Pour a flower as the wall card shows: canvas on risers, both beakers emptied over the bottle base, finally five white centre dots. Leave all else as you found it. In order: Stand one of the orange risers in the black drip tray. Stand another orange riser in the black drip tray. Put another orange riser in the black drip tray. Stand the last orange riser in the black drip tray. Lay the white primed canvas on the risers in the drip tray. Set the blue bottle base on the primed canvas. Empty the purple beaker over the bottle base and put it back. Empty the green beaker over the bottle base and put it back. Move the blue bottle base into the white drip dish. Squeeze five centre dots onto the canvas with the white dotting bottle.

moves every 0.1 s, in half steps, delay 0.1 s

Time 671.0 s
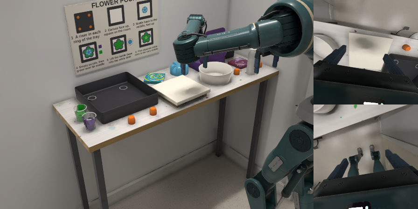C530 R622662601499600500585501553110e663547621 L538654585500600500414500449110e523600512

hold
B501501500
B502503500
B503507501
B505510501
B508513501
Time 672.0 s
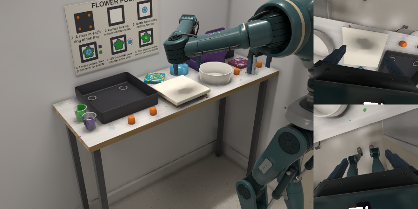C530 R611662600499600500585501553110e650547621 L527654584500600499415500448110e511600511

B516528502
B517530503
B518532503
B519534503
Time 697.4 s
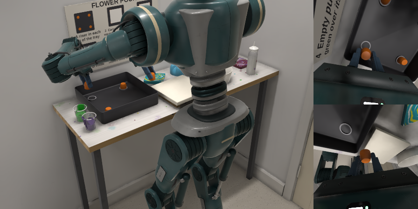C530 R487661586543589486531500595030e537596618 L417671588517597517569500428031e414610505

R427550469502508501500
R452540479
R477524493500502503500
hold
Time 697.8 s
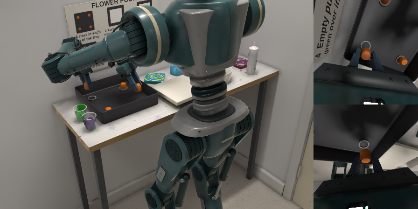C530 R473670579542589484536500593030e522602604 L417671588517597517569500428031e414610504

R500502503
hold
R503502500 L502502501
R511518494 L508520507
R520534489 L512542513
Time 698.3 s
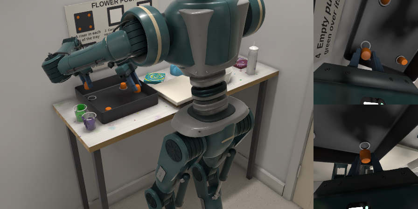C530 R473671579541590484536500593030e523604603 L417671588517597517569500428031e414611505

R522544490 L512556513
R517544493 L509556508
R508534497 L504542501
R503524500 L500526497
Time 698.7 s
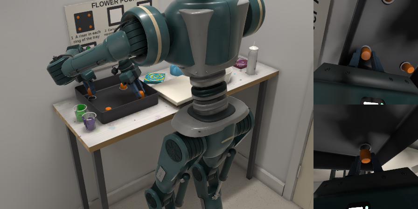C530 R477680577541590484536500593030e525609603 L419683591517597516569500428031e417615508

R499518502 L500518497
R500516500e497502495 L500516497
R500510500 L500510500
L500504500
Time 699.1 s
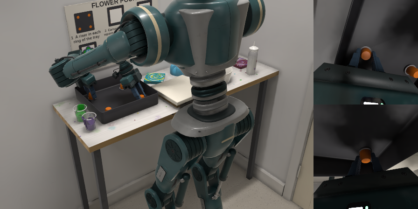C530 R477683577541590484536500593030e524610602 L419686590517597517569500428031e417616508

hold
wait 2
R500502500
R502498501
R504496501
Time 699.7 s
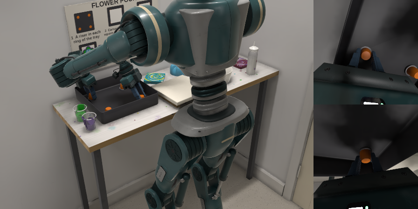C530 R477683577541590484536500593030e524609603 L419687590517597517569500428031e418616508

R504498501
R502504501
R500510500
R500508500
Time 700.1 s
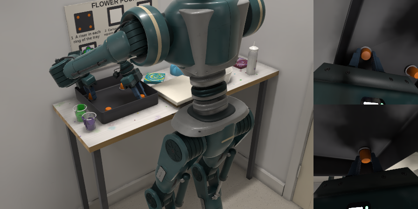C530 R478683578541590484536500593030e525609603 L419687590517597517569500428031e418616508

hold
hold
R502502501500500500515 L500502500500498500515
hold
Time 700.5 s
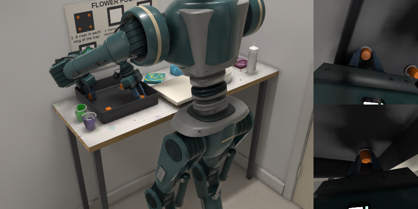C530 R478684578541590484536500593030e525610603 L419687590517597517569500428031e418616508

L500502500500500500500
hold
hold
hold
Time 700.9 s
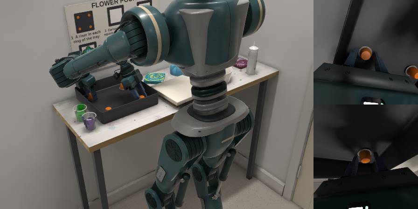C530 R478685578541590484536500593045e525610603 L419687590517597517570500428046e418617508

R500474500
R500448500 L500494500
R500426500 L500474500
R508418499500500500460e511458530 L500452500
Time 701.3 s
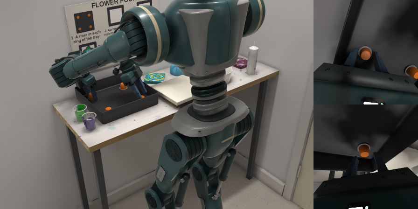C530 R478677578541590484536500593045e525607605 L419686590517597517570500428046e418616508

R539432507501500498460e536460547 L501432498500504500500
R573452516500500500460e561472561 L507420495499512502460
R598474524499504502467e589484569 L530418481496530505460
R613488529502508504500e608490567 L557426465493548508460
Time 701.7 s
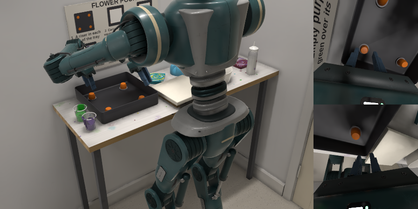C530 R489664580540590484536500593019e533600614 L420671589517597515565501424036e414611506

R617498532503512508500e622490560 L582446454492560509500
R616504537505518512500 L597464452492566512500
R614510543508524515500 L608482458495568512500
R610512547511528518500 L612492465498568511500
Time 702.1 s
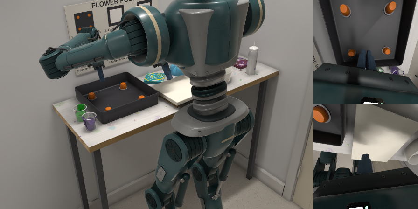C530 R513664588531594484546500589000e559597628 L438660579513599504525500403000e412606504

R602514553513534522500 L614500472498566511500
R598514561519540524500 L616506479500566513500
R589514571523544525500 L617512490501564511500
R575514572523542522500 L615516496502560510500
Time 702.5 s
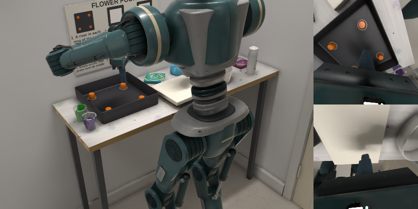C530 R535667601511599490568500573000e594594629 L463660574504600499476500403000e415608512

R561510558517530514500 L615518501505560510500
R545506536510514506500 L614522506505558510500
R525504517 L613524510506554508500
L607526511506550505500
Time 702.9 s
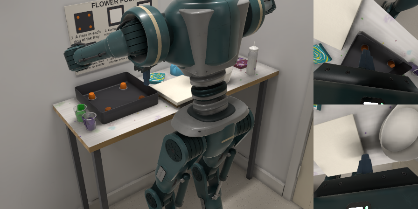C530 R547669611500600500581500559000e617591620 L488665574497600502437500423000e425612529

R499500502500500500500 L584522507505538504500
R499500502 L557518501503524503500
L530510499503512500500
hold
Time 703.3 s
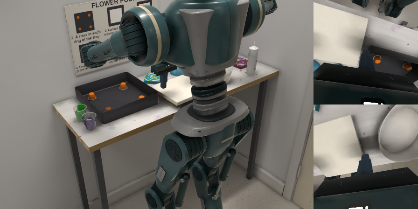C530 R547669612500600500581500559000e618591620 L504669575495600506419500441000e437615541

L500500500500500500500
hold
hold
R500518497e490500505 L498520499
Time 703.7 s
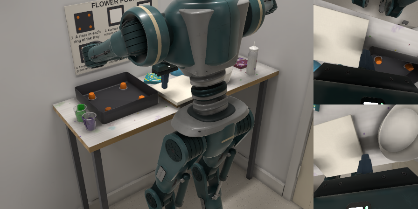C530 R547669612500600500581500559000e618591620 L504669575495600507419500441000e438615542

R501538493 L498540496
R501552493 L497554495
R501554496 L497556497
R501546498 L498550499
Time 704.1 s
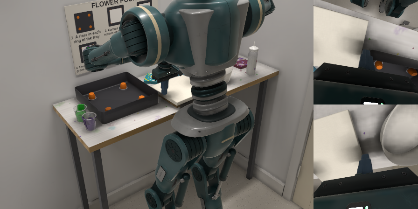C530 R547677611500600500581500559000e616593620 L504678575495600507419500441000e438618540

R501536498 L498538499
R500520500 L500520500
hold
hold
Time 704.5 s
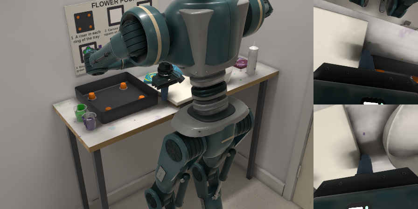C530 R547684611500600500581500559000e614596621 L504685575495600507419500441000e439621538

hold
R497498497 L502498501
R492498493 L506498505
R489500491 L509500508
R489502491 L511500509
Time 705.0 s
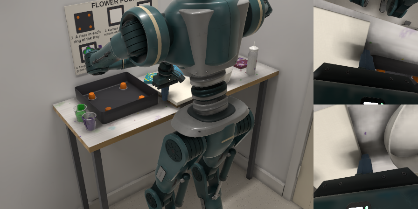C530 R546683610501600501581499559000e613597621 L504684575494600506419499441000e440621539

R488502490 L514500512
hold
hold
hold
hold
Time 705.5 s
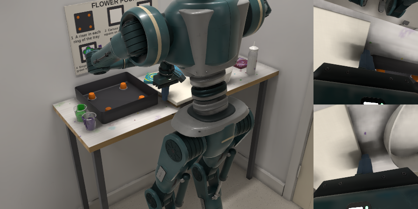C530 R546683610502600502581497558000e613597622 L504684575493600505419497441000e441621540

hold
R488474490 L514474512
R485446490 L512444510
R472422489 L501418511
R455416488 L481412510
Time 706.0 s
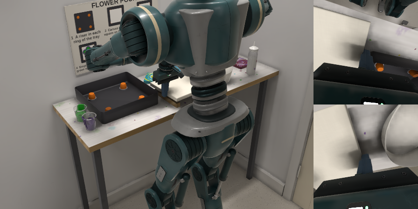C530 R545674610502600502581497558000e614594622 L503675575493600505419497441000e439616541

R427434487 L452432509
R400462485496500505500e412500538 L427458508504502495500
R387482481e392508536 L414478505
R385492477e389512528 L409490501504504495500
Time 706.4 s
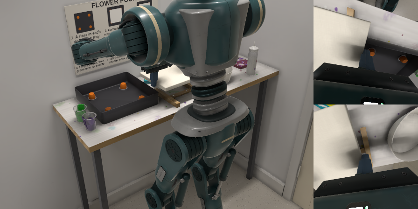C530 R532665610503600502582497558000e604593626 L489666575493600505419497441000e430610537

R385496474498500506500e389516518 L412496498
R385498474e389514510 L412496495
R383500470 L410498494
R384500469 L410498491504502495500
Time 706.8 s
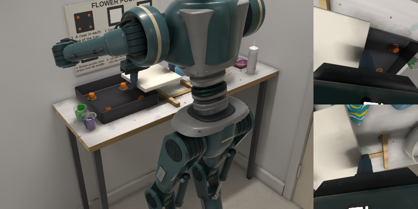C530 R510665607503600501582497557000e582595630 L468666573493600505419497442000e417605521

R385500464 L411498490
R385500464498500506500 L413500488
R385502462e394508470 L412502485504504495500
R388504461 L417504483
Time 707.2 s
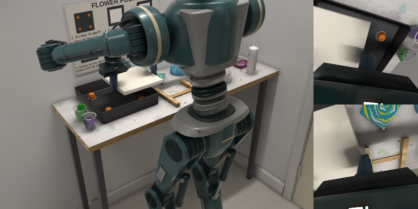C530 R489666602503600501582497557000e560598628 L446667568493600505418498442000e410600505

R402514463 L430514487
R421528466499500507500 L445528490503502497500
R450540475 L477542499
R475546483 L500546506
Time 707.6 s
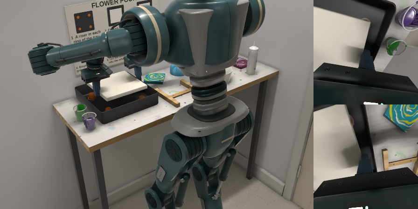C530 R472672596503600501583497556000e541602619 L429673564494600506418498443000e408599492

R486530488 L513532509
hold
hold
hold
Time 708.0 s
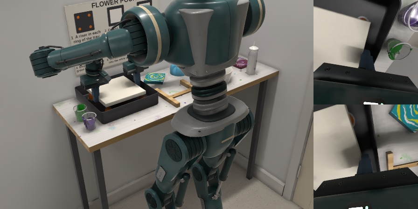C530 R472676596502600501583497556000e541605618 L429677564493600506418498443000e409600493

R489510488 L516508509
R489520488 L516520509
R488520487 L515522510
R488512487 L514514512
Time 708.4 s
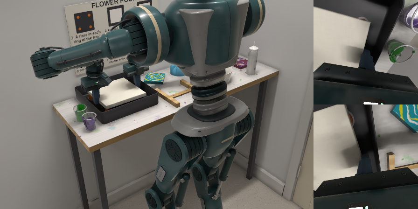C530 R472680596502600501583497556000e541607617 L429681564493600506418498443000e409602493

R489506488 L515506510
hold
R494504492 L510500506
R500504494 L506500502
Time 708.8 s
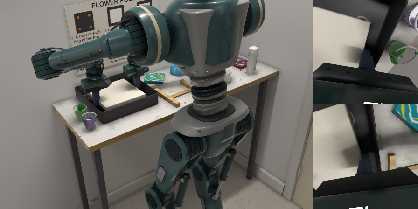C530 R472680596501600501583498556000e541607617 L429682564494600506418498443000e409602493

R504502498 L500500500
R509502502e509494508 L495498496
R507502504
hold
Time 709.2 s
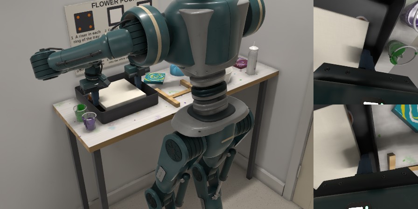C530 R473680596500600501582500557000e542607618 L428681563495600507418500443000e409602492

L500500500
hold
R500498500 L500498500
R500484500 L500478500
R502468501 L500454500
R502452504 L500440494497496497500
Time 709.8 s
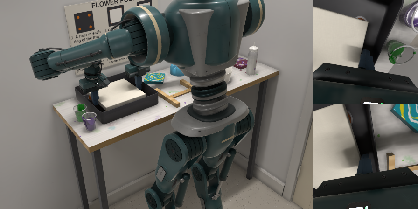C530 R473679596500600500583500556000e543606619 L428680563495600507418500443000e409601491

R505444507500500500540 L497434482492488493500
R519448521500500500540 L491432452485474487500
R536460541502500501540 L486432422479460482500
R550472559503500503540 L487438402477452475500
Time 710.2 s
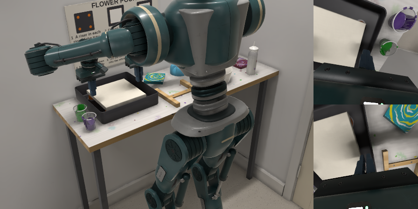C530 R475668599500600501582500557011e546601622 L427666558500600501423500436000e408595487

R557484568503500503540e567480529 L493448391476448469540
R559492572502500501540e568480525 L500460389478446465540
R561498574502500501540 L508466390479444463540
R564502573503500500540 L516474395483444462540
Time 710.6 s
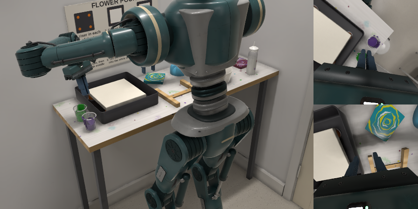C530 R486664613498600503582500557047e560596628 L425654536523597489453501412009e409589468

R562504575503500500540 L521480402490442460540
R561506574502500501540 L523490409494444458540
R561506574502500501536 L522500419498444459536
R561508574503500503500e560488501 L518512436501444459500
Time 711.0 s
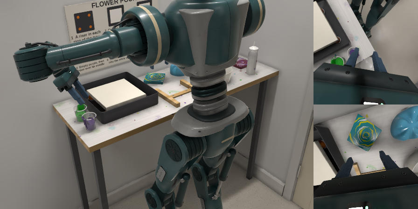C530 R499665629497600504582500557083e575595630 L429650515554584497494501400045e418581447

R561508574 L510524458506446460500
R561506574503500500500 L496542499509452465500
R561506574503500500500 L480558538509458471500
R558506571 L468564570508468478500
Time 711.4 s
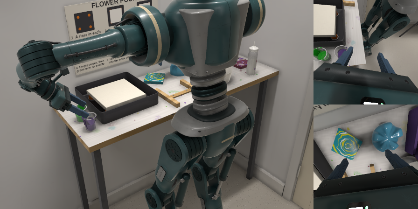C530 R513666645496600506582500557110e588593630 L431655506571565526534500406072e424577439

R554506565502500501500 L462560584507478485500
R543502551 L469546576504488493500
R529500533 L479530555503494497500
R515498516 L488514529
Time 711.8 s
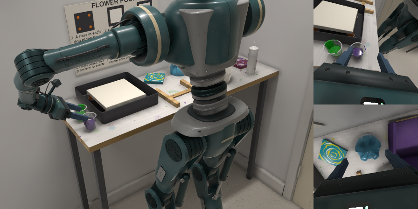C530 R524667659495600507582500557110e596593629 L424667522573555541550499413072e416587452

L496506510
hold
hold
hold
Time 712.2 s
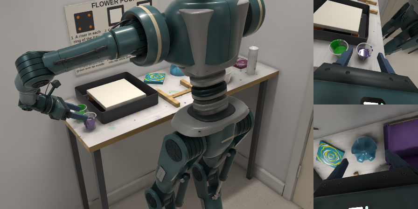C530 R526667661495600507582500557110e597593628 L423669526573554543551500414072e414590456

hold
R497520500
R494540500
R493556499e484516500
R493558499
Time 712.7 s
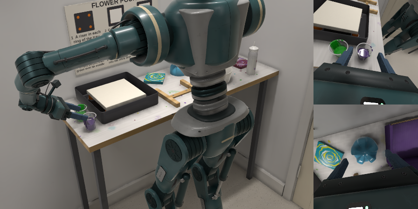C530 R526671661495600507582500557110e595595628 L423669526572554543551500414072e414589455

R494554500502500501500
R497546500
R497534500
R500524500
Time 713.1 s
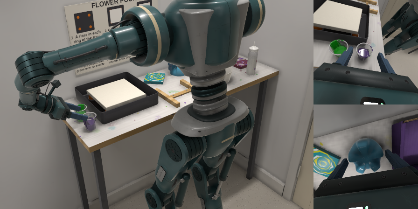C530 R524683661494600508582500557110e591599628 L423669526572554543551500414072e414589455

hold
hold
R500500500
hold
R500500500500500500497
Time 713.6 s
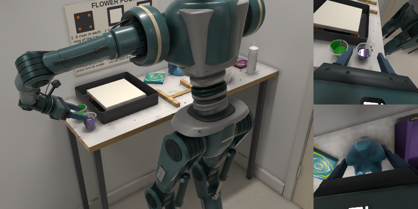C530 R524686661494600508582500557110e591601628 L423669526572554543551500414072e414589455

hold
hold
R500500500500500500497
hold
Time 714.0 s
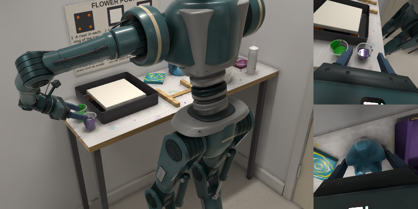C530 R524686661494600508582500557104e591601628 L423669526572554543551500414072e414589455

R500500500500500500497
hold
hold
R500500500500500500497
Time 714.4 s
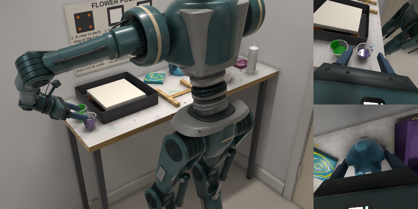C530 R524686661494600508582500557101e591601628 L423669526572554543551500414072e414589455

hold
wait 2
R500476500
R497452497
R479440482500496500500
